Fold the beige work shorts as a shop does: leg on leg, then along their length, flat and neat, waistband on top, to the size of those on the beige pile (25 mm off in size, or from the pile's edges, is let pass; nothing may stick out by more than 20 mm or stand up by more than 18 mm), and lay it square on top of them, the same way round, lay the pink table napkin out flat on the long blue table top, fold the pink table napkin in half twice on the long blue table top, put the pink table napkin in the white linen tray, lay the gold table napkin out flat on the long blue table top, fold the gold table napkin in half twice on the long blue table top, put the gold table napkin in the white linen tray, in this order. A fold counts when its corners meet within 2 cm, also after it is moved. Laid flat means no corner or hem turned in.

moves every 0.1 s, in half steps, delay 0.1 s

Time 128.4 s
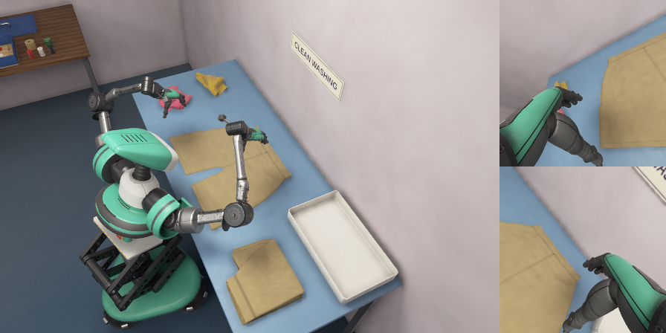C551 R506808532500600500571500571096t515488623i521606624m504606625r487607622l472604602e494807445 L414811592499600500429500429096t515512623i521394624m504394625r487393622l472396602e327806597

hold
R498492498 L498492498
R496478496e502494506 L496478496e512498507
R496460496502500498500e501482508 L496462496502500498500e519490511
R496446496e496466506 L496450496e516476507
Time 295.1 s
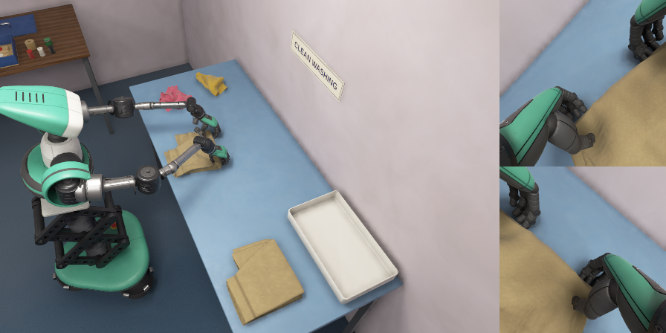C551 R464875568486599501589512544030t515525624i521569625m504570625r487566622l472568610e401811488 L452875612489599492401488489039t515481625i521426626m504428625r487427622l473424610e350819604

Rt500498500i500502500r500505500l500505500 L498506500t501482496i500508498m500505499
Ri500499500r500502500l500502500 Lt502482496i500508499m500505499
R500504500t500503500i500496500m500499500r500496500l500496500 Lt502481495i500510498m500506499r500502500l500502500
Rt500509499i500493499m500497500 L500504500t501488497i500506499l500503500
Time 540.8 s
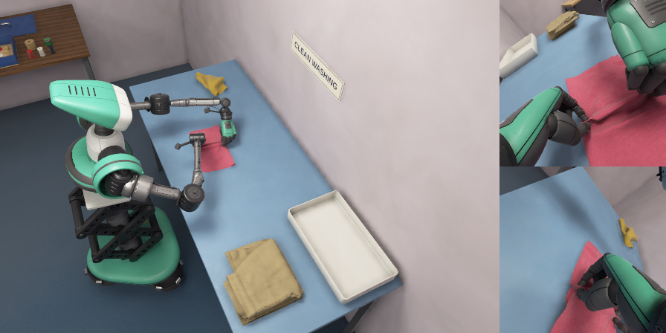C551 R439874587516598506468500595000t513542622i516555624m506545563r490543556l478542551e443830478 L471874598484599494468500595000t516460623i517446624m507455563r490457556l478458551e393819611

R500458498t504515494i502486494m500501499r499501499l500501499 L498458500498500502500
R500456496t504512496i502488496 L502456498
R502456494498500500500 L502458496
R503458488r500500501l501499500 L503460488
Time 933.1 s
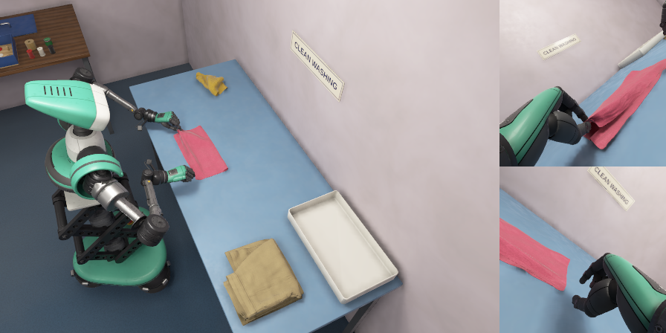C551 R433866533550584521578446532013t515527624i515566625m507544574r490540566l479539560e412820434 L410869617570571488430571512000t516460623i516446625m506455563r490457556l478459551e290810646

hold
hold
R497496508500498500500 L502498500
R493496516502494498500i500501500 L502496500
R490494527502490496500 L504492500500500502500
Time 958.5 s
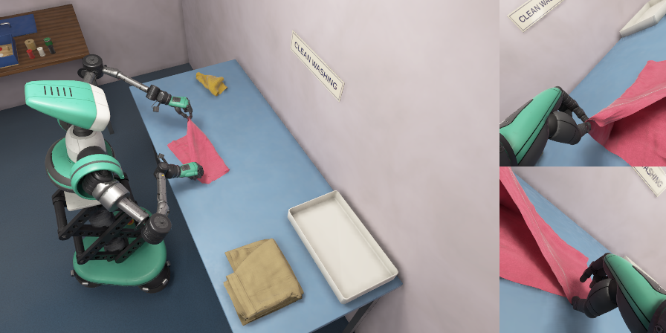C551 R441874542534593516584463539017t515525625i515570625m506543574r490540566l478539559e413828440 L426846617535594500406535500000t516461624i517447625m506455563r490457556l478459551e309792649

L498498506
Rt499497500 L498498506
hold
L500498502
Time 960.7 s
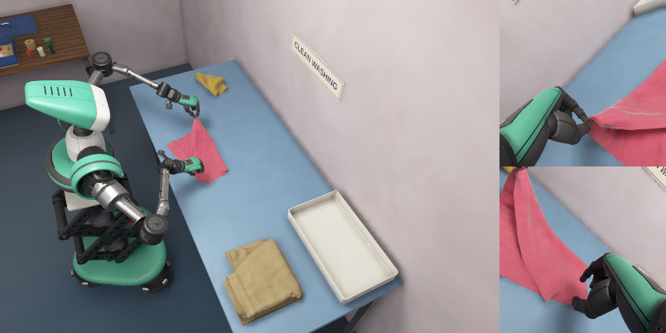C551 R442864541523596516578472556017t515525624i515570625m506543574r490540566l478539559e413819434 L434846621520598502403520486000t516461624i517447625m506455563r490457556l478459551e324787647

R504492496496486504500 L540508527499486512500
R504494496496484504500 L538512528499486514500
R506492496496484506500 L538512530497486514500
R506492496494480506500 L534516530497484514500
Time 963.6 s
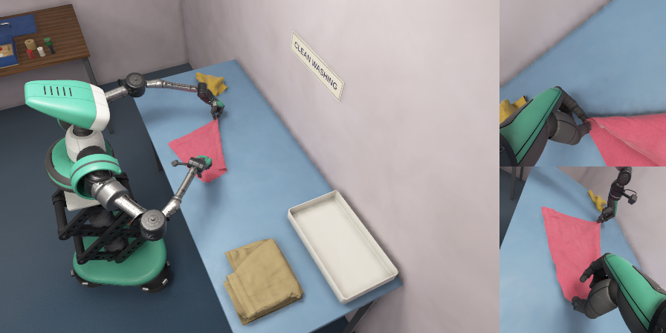C551 R447859536500600504509496599017t515525624i515570625m506543574r490540566l478539559e415809433 L458871644483598488420479444000t516461624i516446625m507456568r490459560l479460554e364801625

L505496508t499506501i499492501m500500502
L505496508502500498500t500508500i499492500m500500502r500500502l500500502
L505496508502500496500t500501500i500499500m500500502r500500502
L505496508t500506500i500494500m500500502r500500502
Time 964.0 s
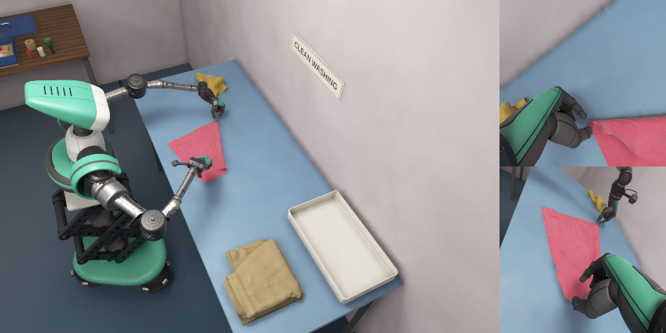C551 R447859536500600504509496599017t515525624i515570625m506543574r490540566l478539559e415809433 L459870645483598489419480444007t515469625i515437626m507456571r490460563l478461557e365801624

L502494506502500498500t500502500i500498500m500500502r500500502l500500501
L502496502t500505500i500495500r500500502
L502496502m500500502
hold
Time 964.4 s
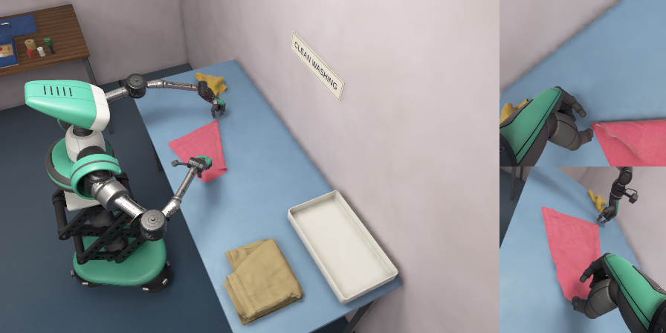C551 R447859536500600504509496599017t515525624i515570625m506543574r490540566l478539559e415809433 L460870647485598490419482444014t515474625i515432625m507456573r490460566l478461559e365801624

hold
hold
R500500500498496500500 L498490498502502498500e495484508
R500500500498492500500 L496478498502506496500
R498498502498488500500 L490464495504510494500
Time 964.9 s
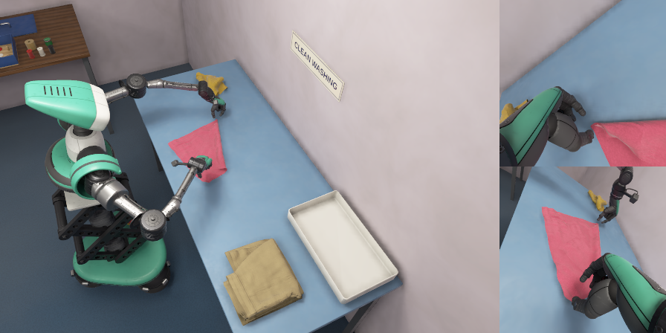C551 R447860536500600503508497600017t515525624i515570625m506543574r490540566l478539559e415809433 L460869647486598490419483445017t515475625i515431626m507456575r490460566l478461559e365800624

R496500504500486500500 L483458487504514494500
R496502504498482500500 L470460476505520492500
R498504502498478500500 L460468469505522490500
R498502502498482500500 L462480468503524492500
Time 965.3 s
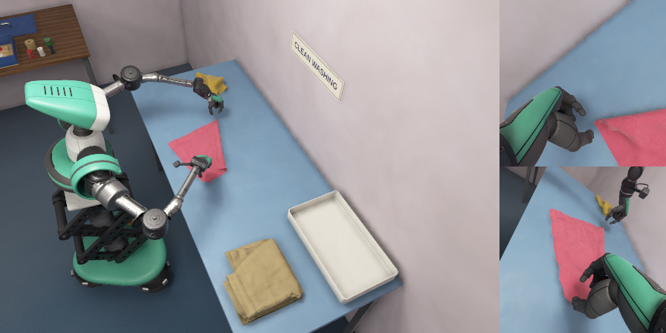C551 R447860537500600502498498600017t515525624i515570625m506543574r490540566l478539559e416810435 L457861644490599495413489453017t515475625i515431626m507456575r490460566l478461559e357793632

R498502500498488500500 L468492474500528496500
R500502500500490500500 L470500474500530498500e465492520
R502504500500490500500 L466502470500528498500
R500504500500490500500 L460498465500528496500
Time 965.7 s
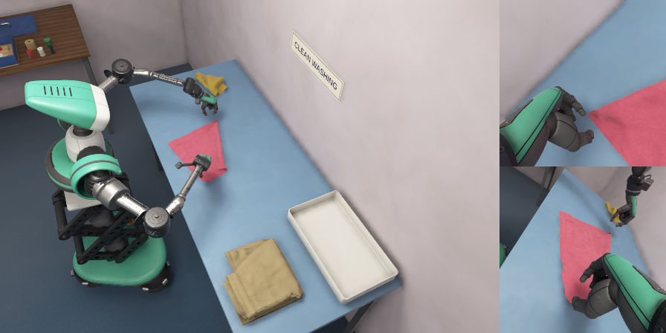C551 R447861537500600501487499599017t515525624i515570625m506543574r490540566l478539559e417811437 L450859638494600498405493470017t515475625i515431626m507456575r490460566l478461559e347790639

R498504500498490500500 L455500461498528498500
R498502502498490498500 L453500459500528498500
R500504502500492498500 L451500457500528498500
R500504500500492500500 L449500455500528498500
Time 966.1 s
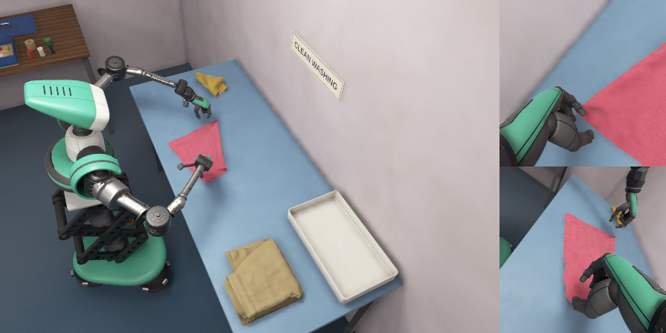C551 R446861537500600500480500598017t515525624i515570625m506543574r490540566l478539559e418811439 L441859630496600499401496490017t515475625i515431626m507456575r490460566l478461559e337790643

R498504500500490500500 L449498455498528498500
R498504502500490500500 L449500455500528498500e457500513
R498506502500490500500 L449500457500528498500e461500511
R500506500498490500500e505498508 L453500459500528498500e464502508
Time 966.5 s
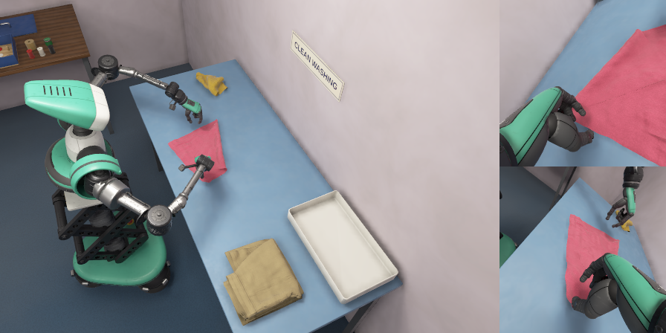C551 R446862537500600501474500597017t515525624i515570625m506543574r490540566l478539559e419812440 L432859622498600500400498508017t515475625i515431626m507456575r490460566l478461559e328791647

R500504500498492500500 L457500461498530498500
R500504500500490500500 L459500463498530498500
R498508500500488500500 L459504463500528498500
R500508502500488500500 L459506463500528500500
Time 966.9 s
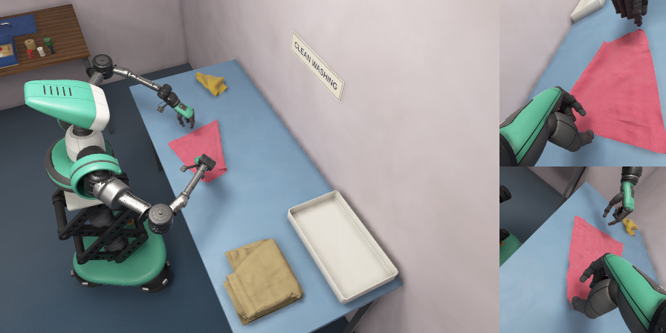C551 R446864537500600500466500594017t515525624i515570625m506543574r490540566l478539559e419812442 L421859613500600500405500532017t515475625i515431626m507456575r490460566l478461559e321792648

R500508502500488500500 L457510461500528502500
R498510502498488500500 L457514461500528502500
R498510504498486500500 L459518461500528500500
R498510504500486500500 L461524462500528500500
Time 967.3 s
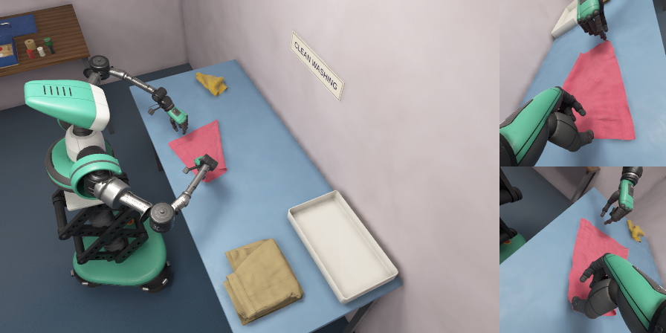C551 R446866538500600500458500591017t515525624i515570625m506543574r490540566l478539559e420814444 L412861605500600501413500550017t515475625i515431626m507456575r490460566l478461559e316794649

R500510502500486498500 L466526466500528500500e498504500
R500510502500488498500 L472526472498526502500
R502508502500490500500 L478522477500522502500
R502504502500492500500 L483518485500518502500
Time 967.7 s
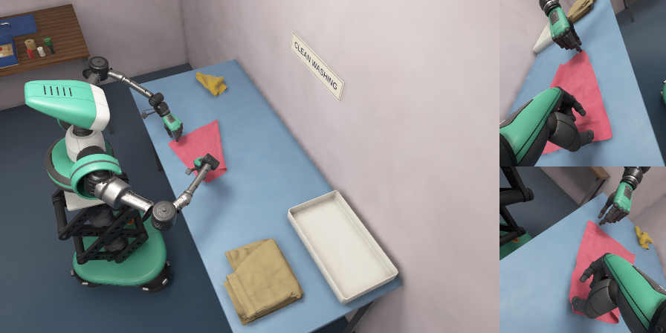C551 R446868538501600499449501586017t515525624i515570625m506543574r490540566l478539559e422815447 L405866597500600501425500566017t515475625i515431626m507456575r490460566l478461559e315795649

R500504500498494500500 L489512491500512500500
R498502500 L496506496500506500500
L498502498
hold
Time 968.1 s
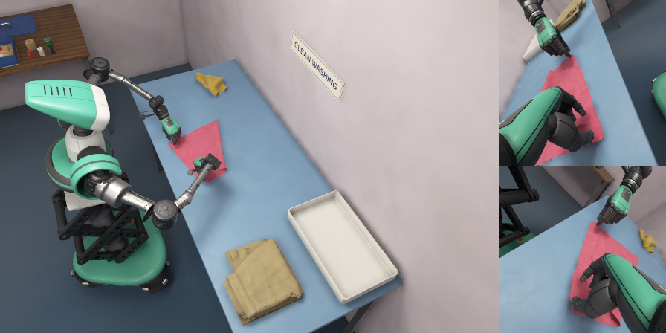C551 R446869538500600498446502584017t515525624i515570625m506543574r490540566l478539559e422816449 L402869595500600501432499573017t515475625i515431626m507456575r490460566l478461559e316797649

hold
R500500502 L500500500
R502502506500498500500 L500502500500502500500
R503502512 L500504498500504500500
R503504516502498500500 L500506498498506500500
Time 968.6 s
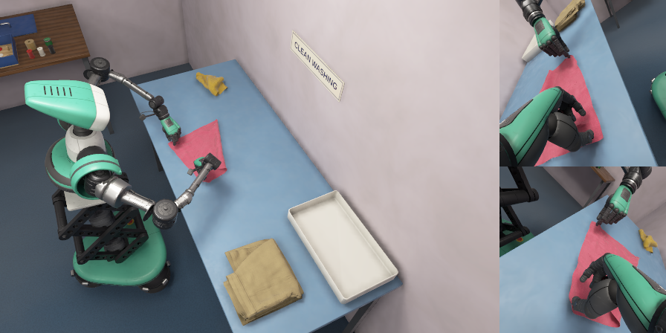C551 R447869539501600498445502584017t515525624i515570625m506543574r490540566l478539559e422816449 L402870595500600501432499574017t515475625i515431626m507456575r490460566l478461559e316797649

R503506518502496500500 L498508496498508500500
R503508518500496500500 L498510496500508500500
R501510516500494498500 L500512496500510500500
R503514510 L500514498500510500500
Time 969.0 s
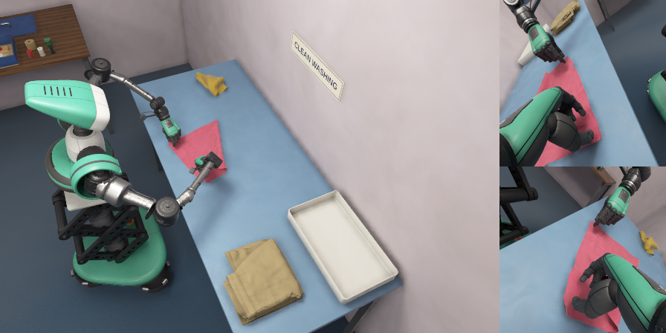C551 R447871543500600499443501582017t515525624i515570625m506543574r490540566l478539559e423817453 L402871594500600500436500577017t515475625i515431626m507456575r490460566l478461559e317798649

R500516506500498500500 L498514500
R500516502 L498512498
R500512500 L500510500
R500508498 L500506500
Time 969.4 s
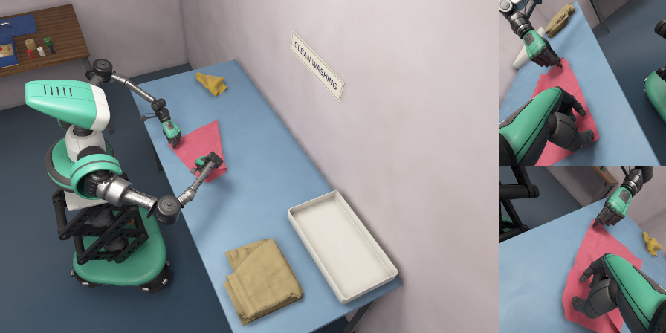C551 R448874544501600499442501581017t515525624i515570625m506543574r490540566l478539559e424818455 L402874594500600500440500580017t515475625i515431626m507456575r490460566l478461559e318799649

R500504500
Re502494500
hold
hold
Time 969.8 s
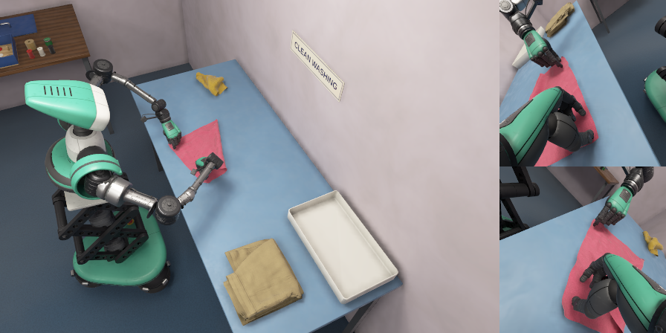C551 R448875544501600499442501581017t515525624i515570625m506543574r490540566l478539559e424818455 L402875594500600500440500580017t515475625i515431626m507456575r490460566l478461559e318799649

hold
L500502500
hold
L500504500
L500504500
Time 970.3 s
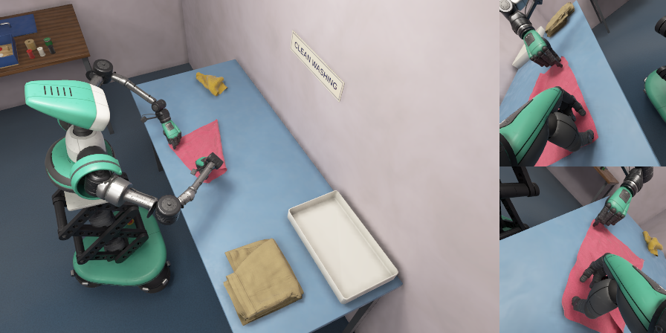C551 R448875544501600499442501581017t515525624i515570625m506543574r490540566l478539559e424818455 L402876594500600500440500580017t515475625i515431626m507456575r490460566l478461559e318799649

L500504500
L498506500
L498504500i499499500
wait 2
R500500494
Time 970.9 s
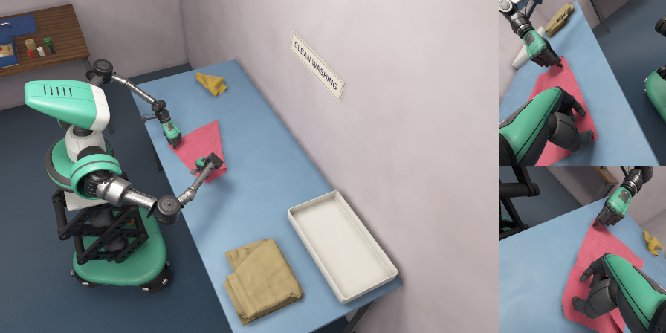C551 R448875544501600499442501581017t515525624i515570625m506543574r490540566l478539559e424818455 L402876594500600500440500580017t515476624i515431625m507456575r490460566l478461559e318799649

R499500490
R499500488
R499500488
R499500488
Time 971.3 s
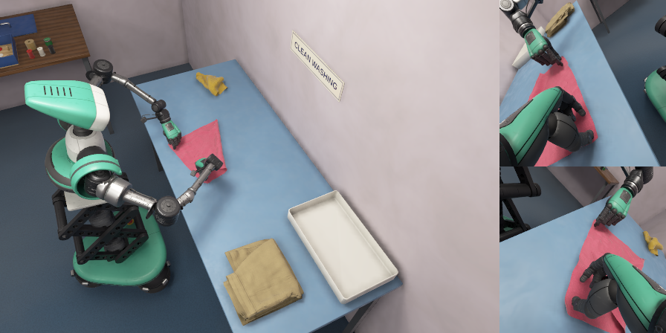C551 R448875542501600499442501581017t515525624i515570625m506543574r490540566l478539559e423818454 L402876594500600500440500580017t515476624i515431625m507456575r490460566l478461559e318799649

R499500486 Lt501500500
R499500486
R499500488
R499500488
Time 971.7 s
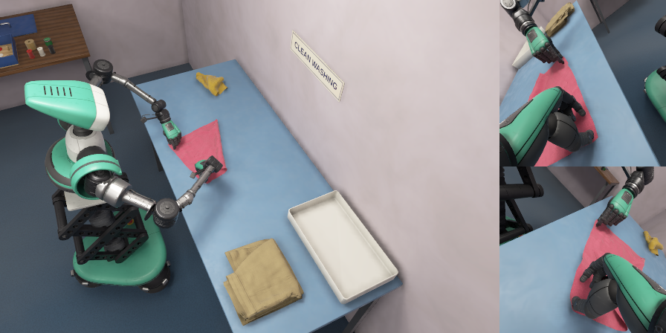C551 R447875540501600499442501581017t515525624i515570625m506543574r490540566l478539559e423818451 L402876594500600500440500580017t515476624i515431625m507456575r490460566l478461559e318799649

R499500488
Lt501501500i500498501
hold
hold
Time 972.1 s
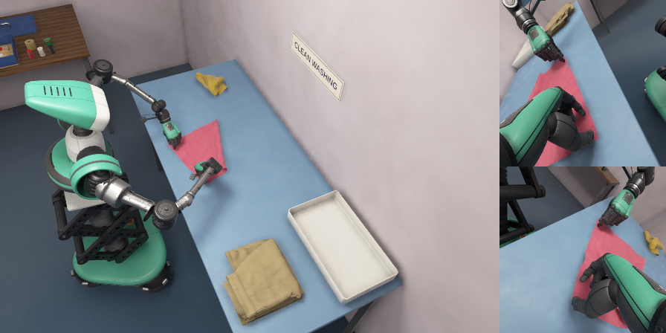C551 R447875537501600499442501581017t515525624i515570625m506543574r490540566l478539559e422818450 L402876594500600500440500580017t516476624i515431626m507456575r490460566l478461559e318799649

hold
R500500502500498500500 L500504500t499500500i500498500
hold
R500498504500496500500
R500498506500496500500 Lt500499500
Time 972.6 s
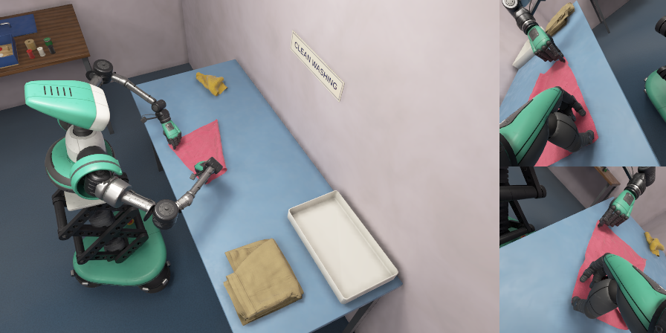C551 R447875538501600499441501581017t515525624i515570625m506543574r490540566l478539559e422818450 L402876594500600500440500580018t515476624i515431625m507456575r490460566l478461559e318799649

R503498508500496500500
R502498506500496500500
R500498504500496500500
hold
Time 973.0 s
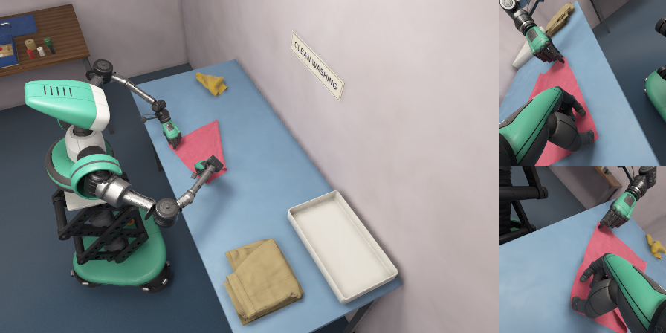C551 R447875539501600499438501579017t515525624i515570625m506543574r490540566l478539559e423818452 L402876594500600500440500580017t515476624i515431625m507456575r490460566l478461559e318799649

R500500502
Li499497500
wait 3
R500502500 L500504500
R500506500 L500506500i500499501
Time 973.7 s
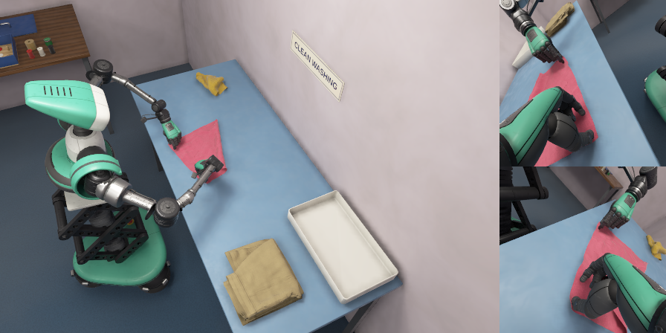C551 R447875539501600499438501578017t515525624i515570625m506543574r490540566l478539559e423818452 L402876594500600500440500580017t515476624i515430625m507456575r490460566l478461559e319799649

R500508500
R500508500
R500508500
R502508500t501502500i500498500
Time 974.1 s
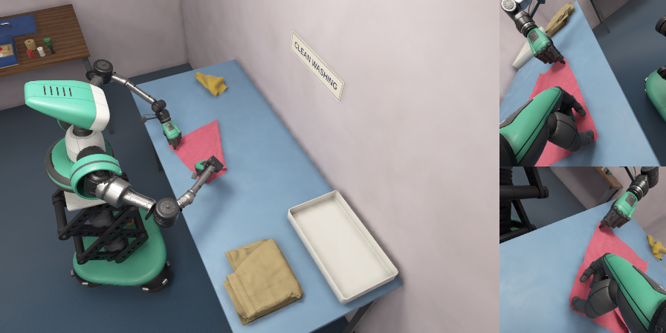C551 R447876540501600499438501578017t515525624i515569625m506543574r490540566l478539559e423818453 L402876594500600500440500580017t515476624i515431626m507456575r490460566l478461559e319800649

Rt501507499i501494499m500500498r500500498l501500498 L498508500
Rt501509498i501492498m500500497r500500497
Rm500500497l501500497
Rt500502500i500498500m500500497r500500497
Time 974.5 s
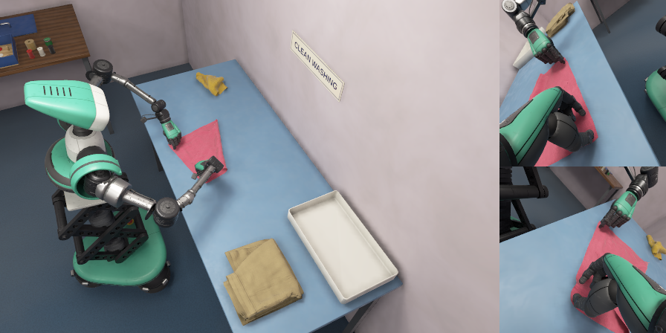C551 R447876540501600500438501578008t516531623i516564624m506543571r490540564l479539558e423819453 L402876594501600500440500580017t515475624i515431626m507456575r490460566l478461559e318800649

R500506498t499499501i499500501m500500497r500500497l500500498
Rt499497501i499502501m500500497l500501498 Li500498500
Ri499501501r500501499 Lt500501500
Rm500500501l500501500
Ri500502501r500501501l500500501 Lt500499500i501500500
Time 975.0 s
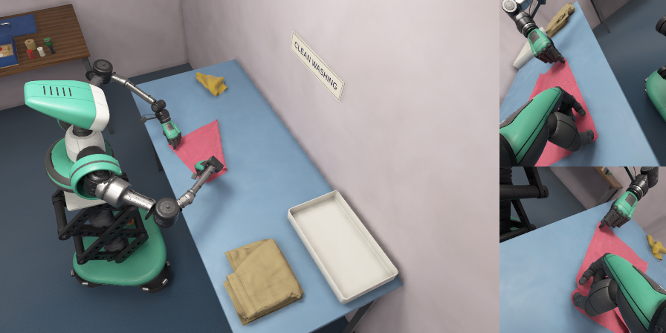C551 R447876540501600500438501578008t515530623i516563624m507543568r490541561l479540555e423819453 L402876594501600500440500580017t515476624i515430625m507456575r490460566l478461559e318800649

Rt500498501m500500502r500500502l500500502 Lt501495499i501505499m500500499r500500499
Rt500497501i499504501m500501503 Lt501490498i501510498m500500497r500500497l501500498
Rt500496501i499505501m500500505r500500502l500500502 Lt501487497i501513497
Ri499503501r500500502 Lt501489497i502513497m500500497r500500497l501499497
Ri499503501l500500502 Lt501491498i502512497m500500497r500500497
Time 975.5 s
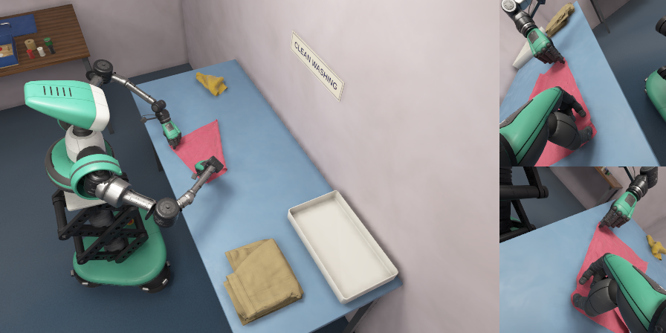C551 R447876540501600500438501578010t515529624i515565625m507544572r490541563l478540557e423819453 L402876594501600500440500580006t516467623i515436624m507456572r490460564l479461558e319800649

R500506498r500500502 L500506502t500497500i501506499m500500497l501500498
Rt500497501 L500506502t499502501i499500501m500500497r500500497l500500498
Ri499503501r500500502l500499501 Lt499504501i499498501m500500497l500500498
Ri500503501 L500508502t499504502m500500497r500499497l500500498
